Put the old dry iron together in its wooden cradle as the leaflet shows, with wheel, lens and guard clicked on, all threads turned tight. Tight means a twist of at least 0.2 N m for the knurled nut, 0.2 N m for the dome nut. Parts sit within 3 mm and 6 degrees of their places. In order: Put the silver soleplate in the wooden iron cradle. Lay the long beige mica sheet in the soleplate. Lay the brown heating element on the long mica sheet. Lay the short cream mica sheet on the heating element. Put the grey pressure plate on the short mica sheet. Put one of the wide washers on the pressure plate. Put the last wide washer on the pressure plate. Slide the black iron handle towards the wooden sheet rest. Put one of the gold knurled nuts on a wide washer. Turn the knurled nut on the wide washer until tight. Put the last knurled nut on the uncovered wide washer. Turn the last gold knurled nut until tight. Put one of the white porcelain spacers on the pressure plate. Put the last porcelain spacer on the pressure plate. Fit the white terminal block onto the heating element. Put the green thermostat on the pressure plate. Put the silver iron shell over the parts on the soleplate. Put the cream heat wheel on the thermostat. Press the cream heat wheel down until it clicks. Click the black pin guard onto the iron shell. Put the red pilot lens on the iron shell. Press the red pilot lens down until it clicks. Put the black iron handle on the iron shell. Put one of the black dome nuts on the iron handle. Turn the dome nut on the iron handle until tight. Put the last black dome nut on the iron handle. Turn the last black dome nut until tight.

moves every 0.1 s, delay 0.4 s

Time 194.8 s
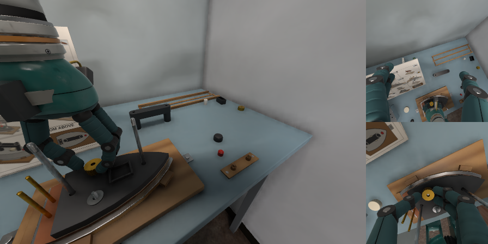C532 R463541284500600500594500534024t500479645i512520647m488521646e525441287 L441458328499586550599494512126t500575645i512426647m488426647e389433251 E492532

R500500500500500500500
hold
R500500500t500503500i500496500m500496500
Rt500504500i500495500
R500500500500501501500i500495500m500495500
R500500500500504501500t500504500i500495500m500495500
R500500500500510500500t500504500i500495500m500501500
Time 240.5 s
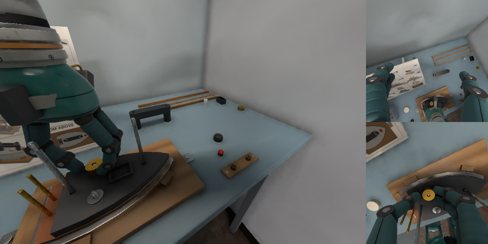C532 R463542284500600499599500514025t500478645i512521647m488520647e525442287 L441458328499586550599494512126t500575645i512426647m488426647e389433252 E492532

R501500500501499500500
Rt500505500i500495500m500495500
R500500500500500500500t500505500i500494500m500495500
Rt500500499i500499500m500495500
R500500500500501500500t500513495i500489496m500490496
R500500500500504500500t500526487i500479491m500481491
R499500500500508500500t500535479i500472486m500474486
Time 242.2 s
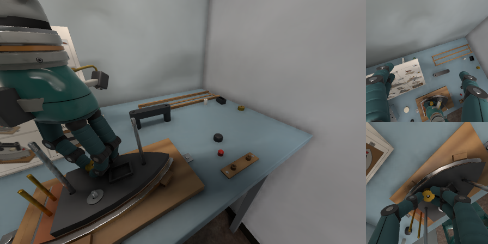C532 R463542284500600500597500475012t500485645i512514646m488514646e523440285 L441458328499586550599494512126t500575645i512426647m488426647e389433251 E492532

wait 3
R500498500
hold
hold
Rt500518492i500485494m500485494
Rt500499500i500499500m500499500
Rt500499500i500501500m500501500
Rt500498500i500503500m500502500
Rt500497499i500504499m500503499
R500500499t500492499i500508499m500508499
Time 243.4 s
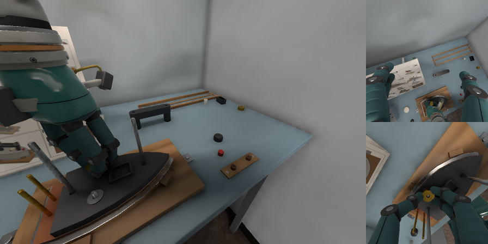C532 R463542284500600500595500469013t500485645i512515647m488514647e523439285 L441458328499586550599494512126t500575645i512426647m488426647e389433251 E492532

Rt500492500i500509499m500509499
Rt500495501m500506500
Rt500498501i500503500
Ri500502501
hold
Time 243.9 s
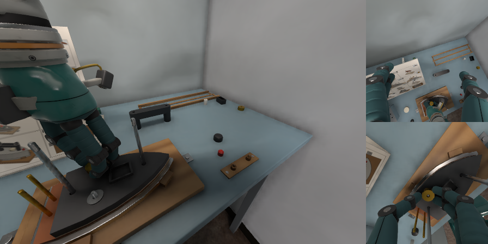C532 R463542284500600500595500468026t500478645i512521646m488521646e523439285 L441458328499586550599494512126t500575645i512426647m488426647e389433251 E492532

hold
R500496500e500495498
R500488500i500502501e503490497
R500482500e505488498
R500482500i500499500e506488498
R500488500i500499500
R499492501
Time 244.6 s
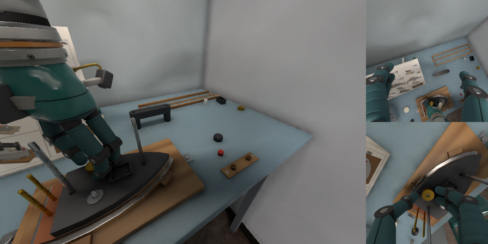C532 R463540284500600500595500468033t500474646i512525647m488525646e523437284 L441458328499586550599494512126t500575645i512426647m488426647e389433251 E492532

hold
hold
hold
hold
hold
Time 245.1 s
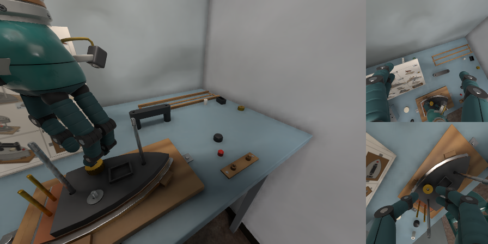C532 R463534284500600500595500468033t500474646i512525647m488525646e525434284 L441458328499586550599494512126t500575645i512426647m488426647e389433252 E492532

R500501500
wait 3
R502500505500503500500t500498500i500502500m500501500
R503500512500506501500
R505500522500512501500
R508500530500518500500
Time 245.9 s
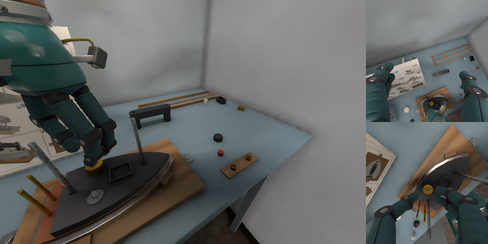C532 R463534284500600500595500468033t500474646i512525647m488525646e525434284 L441458328499586550599494512126t500575645i512426647m488426647e389433252 E492532

R513501533500521500500
R517501532500523501500
R521501530500525501500
R524502526500525500500
R527503523500525500500
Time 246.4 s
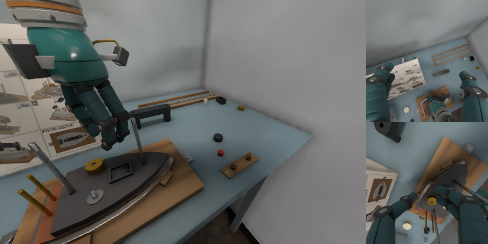C532 R467534297500600500584500445036t500472646i512527647m488526646e529436287 L441458328499586550599494512126t500575645i512426647m488426647e389433251 E492532

R528503521500526501500
R528502519500526501500
R528502519500526500500
R528502518501526500500
R527502518501526500500e510493499
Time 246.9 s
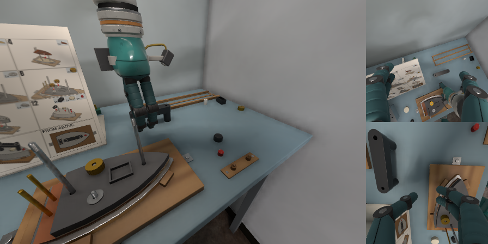C532 R480535311498600500548501413037t500472646i512527647m488526646e539434290 L441458328499586550599494512126t500575645i512426647m488426647e389433251 E492532

R527502518500527500500
R526502518500527500500e515500503
R527504518500527500500e521505506
R526503518501526500500e524507506
R526502518501526500500e525508506
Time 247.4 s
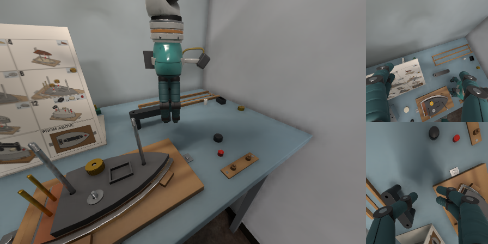C532 R495537321498600502500502400037t500472646i512527647m488526646e546431290 L441458328499586550599494512126t500575645i512426647m488426647e389433251 E492532

R526502517501526500500e521507504
R527504517500527500500e520508504
R526501519501527500500e519506502
R526504517500527500500e519510503
R526501518501526500500e517507501
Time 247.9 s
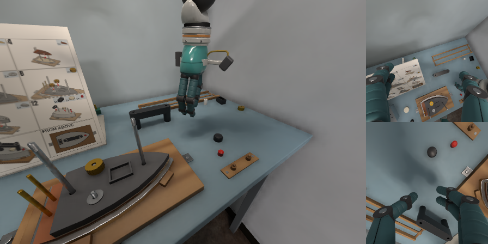C532 R510538330499600504451503413037t500472646i512527647m488526646e558435293 L441458328499587550599494512126t500575645i512426647m488426647e389433252 E492532

R527503518501526500500e514507501
R527503518501526500500e515509502
R527503518500526500500e513510502
R527502519501526499500e510508501
R527502519501526499500e511510501
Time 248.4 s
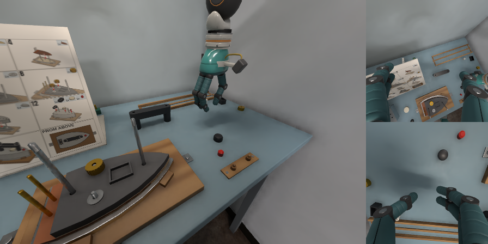C532 R525539340501600505415503448037t500472646i512527647m488526646e568439294 L441458328499586550599494512126t500575645i512426647m488426647e389433251 E492532

R528504519500526500500e511513502
R530503520501525500500e508511502
R530502521501525499500
R530502521500524499500
R530504520500523499500
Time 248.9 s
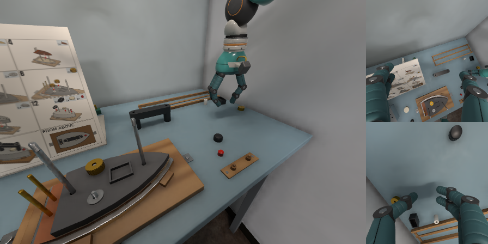C532 R540541351504600504400504495037t500472646i512527647m488526646e575445296 L441458328499586550599494512126t500575645i512426647m488426647e389433252 E492532

R528503519501520499500
R523502516501516500500
R516501511501511500500
R510501507500507500500
R505501503
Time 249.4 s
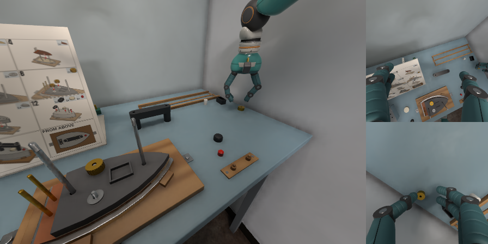C532 R557542361507600502408505539037t500472646i512527647m488526646e576453297 L441458328499586550599494512126t500575645i512426647m488426647e389433251 E492532

hold
R500499501501500499500
R500500500
hold
R500500500
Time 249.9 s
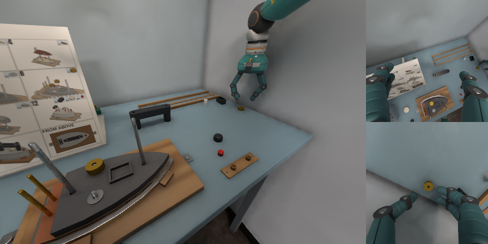C532 R562543365506600501413505550037t500472646i512527647m488526646e576457297 L441458328499586550599494512126t500575645i512426647m488426647e389433251 E492532

R500501500
R499506499
R499513499
R499519498
R499522498
R499517499500499501500
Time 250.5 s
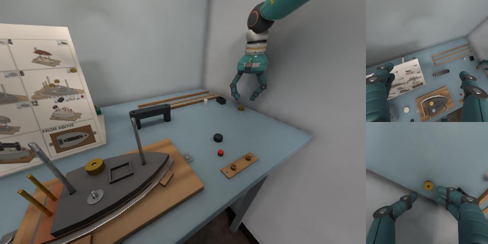C532 R562543365507600502414505550037t500472646i512527647m488526646e576457297 L441458328499586550599494512126t500575645i512426647m488426647e389433251 E492532

R500510500
R500504501500500500500
R500502500
hold
hold
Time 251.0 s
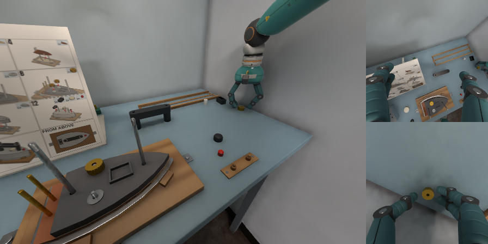C532 R561553364507600502413505549037t500472646i512527647m488526646e575463298 L441458328499586550599494512126t500575645i512426647m488426647e389433251 E492532

Rt500509500i500491500m500492500
Rt500512500i500488500m500488500
Rt500512500i500488500m500488500
Rt500503500i500498500m500498500
Rt500504498i500498499m500498499
Rt500510495i500494497m500494497
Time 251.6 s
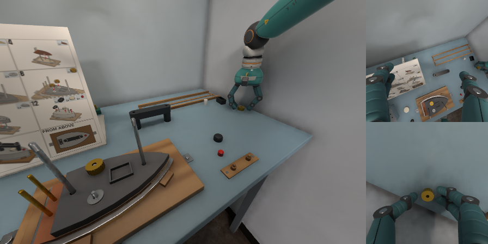C532 R561553364507600502413505549029t500476646i512523647m488523647e574463298 L441458328499586550599494512126t500575645i512426647m488426647e389433252 E492532

R500500500t500514494i500490496m500489496
R500495500t500510496i500492497m500491497
R499490499t500509497i500493498
R492486495500497500500
R484484489500493500500
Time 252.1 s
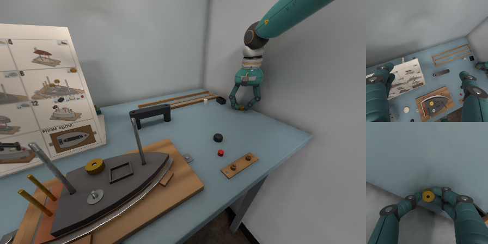C532 R561553364507600502413505549016t500483645i512517646m488517646e575463298 L441458328499586550599494512126t500575645i512426647m488426647e389433251 E492532

R474487483500487500500
R467491478500483500500
R464494475499480500500
R463495475499479500500
R463495476500479500500
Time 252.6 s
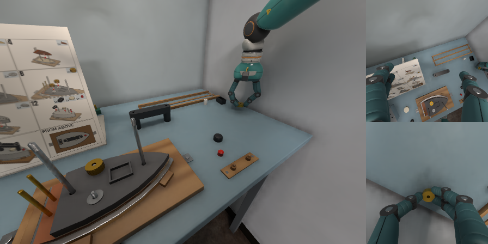C532 R556547361507600503410505543016t500484645i512516646m488517646e576454297 L441458328499586550599494512126t500575645i512426647m488426647e389433251 E492532

R465495477500479500500
R466495477500478501500
R467496477499477501500
R467496477499477500500
R467496477500477500500
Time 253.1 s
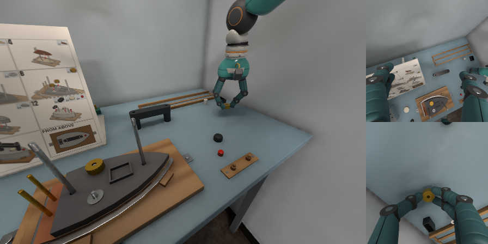C532 R537544348506600505400506505016t500484645i512516646m488517646e572445296 L441458328499586550599494512126t500575645i512426647m488426647e389433251 E492532

R467496478500477500500
R467496478500477500500
R468496478500476500500e483494499
R468495478500476501500
R468496479500477501500
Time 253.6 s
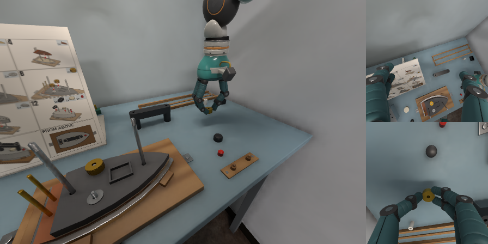C532 R518542335503600507408505462016t500484645i512516646m488517646e565441295 L441458328499586550599494512126t500575645i512426647m488426647e389433251 E492532

R468495479500477500500
R468496478500476500500
R468497478500476500500
R468496479500477500500
R467496479500477501500
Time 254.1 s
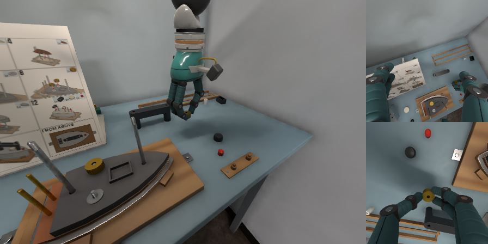C532 R500539324499600508433505426016t500484645i512516646m488517646e556439295 L441458328499586550599494512126t500575645i512426647m488426647e389432252 E492532

R467496478500477501500
R468496476500477500500
R470496473500477500500
R474496470500478500500
R481497465500478500500
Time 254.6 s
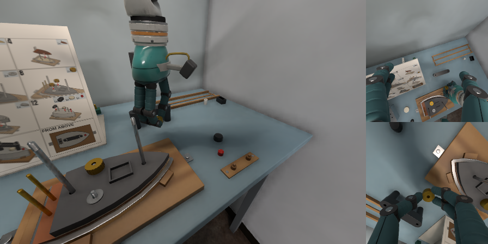C532 R482537312496600507473506404016t500484645i512516646m488517646e546440294 L441458328499586550599494512126t500575645i512426647m488426647e389433252 E492532

R489498460500478501500
R495499457499479501500
R500500457499480500500e492491494
R502500461500483500500
R503500467500486500500
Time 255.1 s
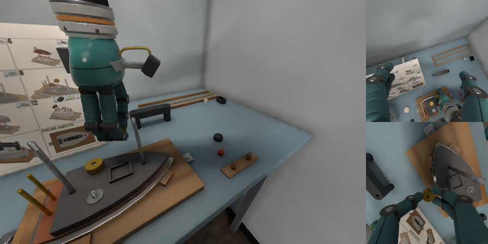C532 R468535295493600505516506401016t500484645i512516646m488517646e537440291 L441458328499586550599494512126t500575645i512426647m488426647e389433252 E492532

R501500476499491500500
R501500486499495500500
R501500494
R500499499500499500500
hold
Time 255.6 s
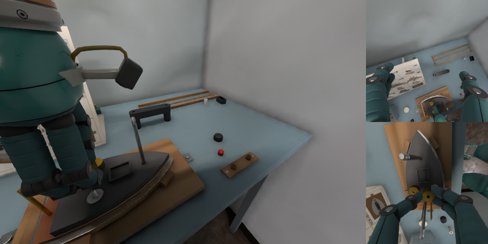C532 R468535274492600502546506412016t500484645i512516646m488517646e533436289 L441458328499586550599494512126t500575645i512426647m488426647e389433252 E492532

R500500500
hold
R501502501
R502503502
R502503503
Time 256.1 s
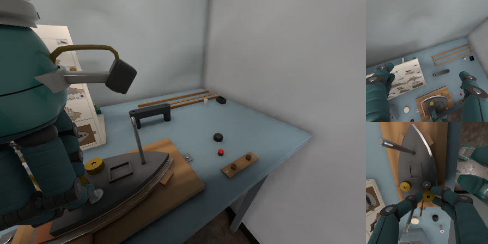C532 R468535272492600502549505413016t500484645i512516646m488517646e533435288 L441458328499586550599494512126t500575645i512426647m488426647e389433252 E492532

R502503503
R502504503
R502504502
R501503502
R501503502
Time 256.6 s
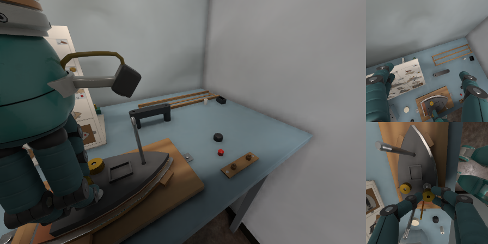C532 R469536273492600501549505413016t500484645i512516646m488517646e533436289 L441458328499586550599494512126t500575645i512426647m488426647e389432252 E492532

R501503502
R501503501
R500503500
R500503499
R500503500
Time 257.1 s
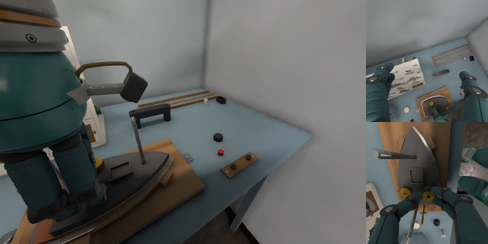C532 R470538274492600501549505413016t500484645i512516646m488517646e534438290 L441458328499586550599494512126t500575645i512426647m488426647e389432252 E492532

R500503500
R500502500
R500502500
R500503500
R500503500
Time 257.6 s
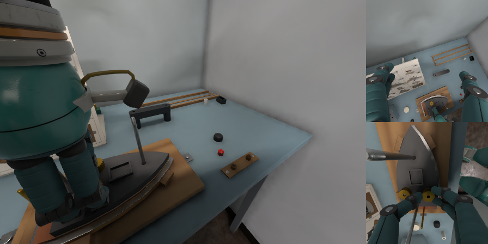C532 R470540274492600501549505413016t500484645i512516646m488517646e533439290 L441458328499586550599494512126t500575645i512426647m488426647e389432252 E492532

R501502500
R500500500t500510496i500493498m500490496
hold
hold
hold
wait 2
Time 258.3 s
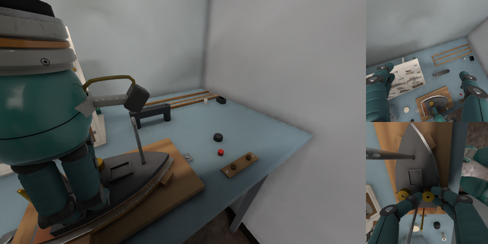C532 R470541274492600501549505413016t500483645i512516646m488517646e533439290 L441458328499586550599494512126t500575645i512426647m488426647e389433252 E492532

Rt500505498i500496499m500495498
Rt500499500i500499500m500499500
Rt500498500i500502500m500501500
Rt500498500i500503500m500503500
Rt500497500i500504500m500504500
Rt500497500i500504500m500504500
Rt500497500m500502500
R501500500t500498500i500502500m500501500
Rt500498500i500502500m500501500
R500500500
hold
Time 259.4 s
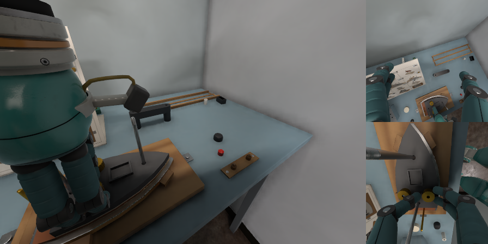C532 R470541274492600502549505413026t500478645i512521646m488521646e533439290 L441458328499586550599494512126t500575645i512426647m488426647e389433252 E492532

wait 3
R499499500499496495500t500502500i500499500m500499500
R498499500499490491500t500506498i500496499m500496499
R497499499500478494500t500502500i500499500m500499500
R498500499500470498500t500507498i500494499m500494499
R500500500500478500500t500501500i500499500m500499500
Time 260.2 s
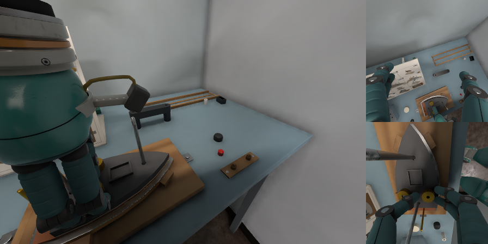C532 R470541274493600501550505413029t500476645i512523646m488522646e532440290 L441458328499586550599494512126t500575645i512426647m488426647e389433252 E492532

R501500500500492500500t500498501i500501501m500501501
hold
hold
Rt500503500i500496500m500496500
R499500499t500505500i500495500m500495500
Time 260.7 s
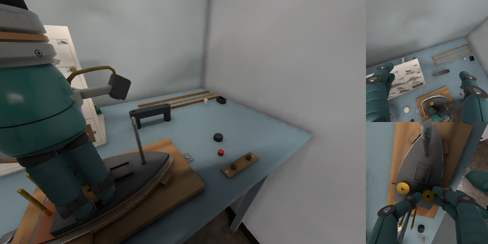C532 R470540274500600500577500437019t500482644i512519646m488518646e530443290 L441458328499586550599494512126t500575645i512426647m488426647e389432252 E492532

R499500499500504500500i500495500m500495500
R500500500500511500500t500504500i500495500m500495500
R500500500500526500500t500501500i500499500m500499500
R501500500500542500500t500505498i500496498m500496498
R501500501500549500500t500509496i500494497m500493497
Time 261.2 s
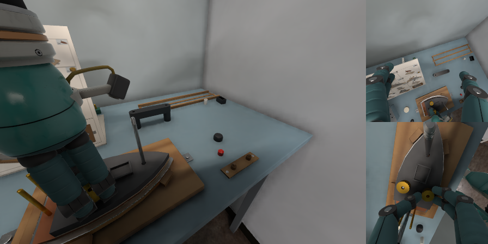C532 R469540273501600500576500435017t500482645i512517647m488517647e530443290 L441458328499586550599494512126t500575645i512426647m488426647e389432252 E492532

R501500501500550500500t500511496i500492497m500492497e494488493
R500500500500551500500t500510496
R501500500500551500500t500510496i500492497m500492497
R501499500500551500500
R500499500500547500500
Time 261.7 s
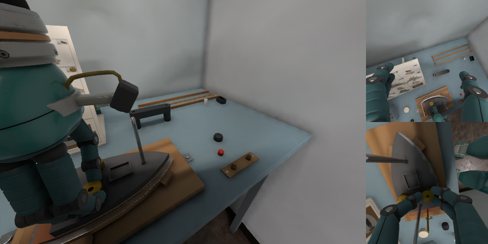C532 R470540274500600500512500401015t500484645i512516646m488515646e528438288 L441458328499586550599494512126t500575645i512426647m488426647e389432252 E492532

R500499500500529500500
hold
R500499501499502500500
hold
hold
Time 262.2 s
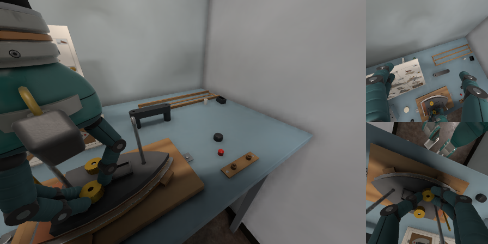C532 R470540273500600500435500424014t500484645i512515646m488515646e525432283 L441458328499586550599494512126t500575645i512426647m488426647e389432252 E492532

R500499500501496500500t500508497i500494498m500494498
R499499500501489500500t500503499i500498499m500498499
R499499501500473500500t500499500i500501500m500501500
R499499501500458500500t500498500i500502500m500502500
R499500500500451500500t500497500i500503500m500504500
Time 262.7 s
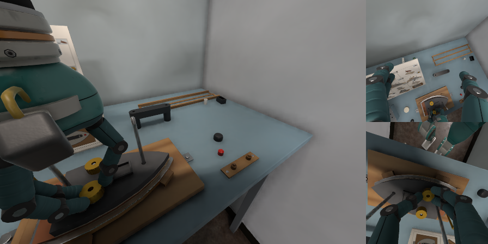C532 R470540273500600500436500423014t500484645i512516646m488515646e525433284 L441458328499586550599494512126t500575645i512426647m488426647e389432252 E492532

R500501499500449500500t500497500
R500501499500449500500e505509506
R500500499500450500500
R500500500500450500500t500499500m500501500
R499500500500453501500i500501500
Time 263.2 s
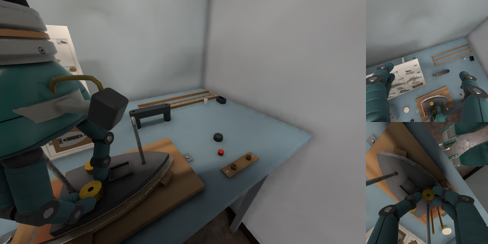C532 R470540274500600500505500400021t500481645i512520647m488519647e528438288 L441458328499586550599494512126t500575645i512426647m488426647e389432252 E492532

R499500500500471501500t500499500
R500500499500490500500
hold
R500500500500500500500
R500500500
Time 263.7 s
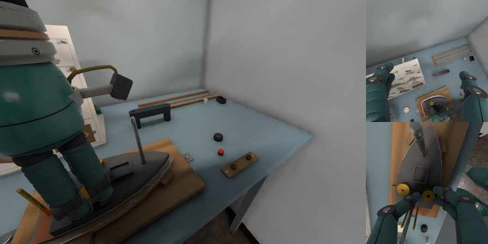C532 R469540274500600500576500435024t500479645i512520647m488520647e531443290 L441458328499586550599494512126t500575645i512426647m488426647e389432252 E492532

Rt500504500i500496500m500496500
Rt500505500i500495500m500495500
R500500500500501500500i500495500m500495500
R500500500500504500500t500505500i500498500m500495500
R500500500500510500500t500502499i500498499m500498499
R500500500500526500500t500506498i500495498m500496498
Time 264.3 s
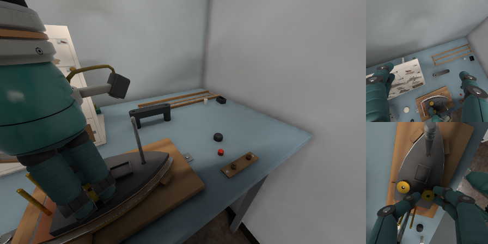C532 R469540274500600500577500437020t500481645i512518647m488518647e531443290 L441458328499586550599494512126t500575645i512426647m488426647e389432252 E492532

R501501500500542499500t500509496i500492497m500493497e494490494
R501500501500549499500t500511496i500491497m500492497
R500500501500551500500
R501500500500551500500
R501499500500550500500m500492497
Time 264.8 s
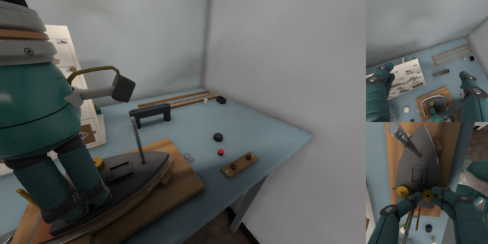C532 R470540274500600500548500412016t500483645i512517646m488516646e529440289 L441458328499586550599494512126t500575645i512426647m488426647e389432252 E492532

R500500500500550500500
R500500500500548500500
R500499500500530500500
R500499501500511500500
hold
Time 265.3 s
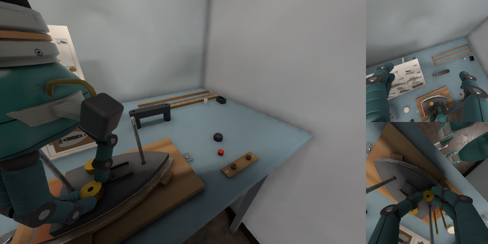C532 R470540274500600500457500410015t500484645i512516646m488516646e526435285 L441458328499586550599494512126t500575645i512426647m488426647e389432252 E492532

hold
R499499501500495500500t500507497i500494498m500494498
R499500501500489500500t500503499i500498499m500498499
R499500500500474500500t500499500i500501500m500501500
R499500500500458500500t500498500i500502500m500502500
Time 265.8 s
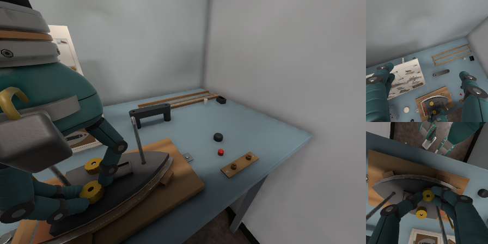C532 R470540274500600500434500425015t500484645i512516646m488516646e525433284 L441458328499586550599494512126t500575645i512426647m488426647e389432252 E492532

R499500500500450500500t500496500i500503500m500504500
R500500500500449500500
R500500499500450500500e505509506
R500500499500450500500
R500500499500449500500t500499500
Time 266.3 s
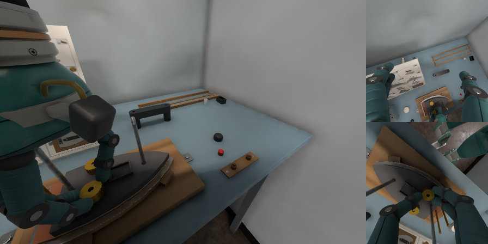C532 R470540274500600500486500401020t500481645i512519647m488517646e528437287 L441458328499586550599494512126t500575645i512426647m488426647e389432252 E492532

R499500499500453500500m500501500
R499501500500471501500
R500500500500489501500
R500500500500498500500
R500500500
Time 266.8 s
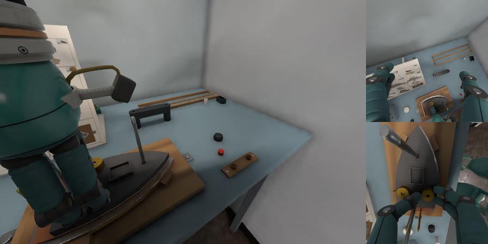C532 R469540274500600500571500430024t500479645i512521647m488520646e530442290 L441458328499586550599494512126t500575645i512426647m488426647e389432252 E492532

Rt500504500i500496500m500497500
Rt500505500i500495500m500496500
R500500500500501500500i500495500
R500500500500504500500t500505500i500495500m500496500
R500500500500511500500t500499500i500500499m500496501
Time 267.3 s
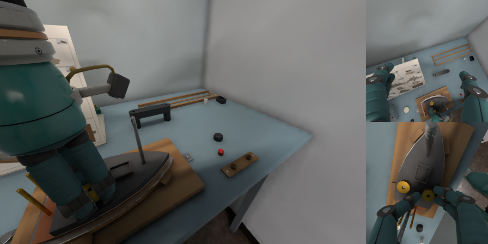C532 R469540274500600500577500437024t500479645i512520647m488520646e531443290 L441458328499586550599494512126t500575645i512426647m488426647e389432252 E492532

R500500500500527500500t500502499i500498499m500499500
R500500500500542499500t500506497i500495498m500496498e494490494
R500500501500549499500t500511496i500492498m500494497
R501500501500550500500
R501500500500551500500
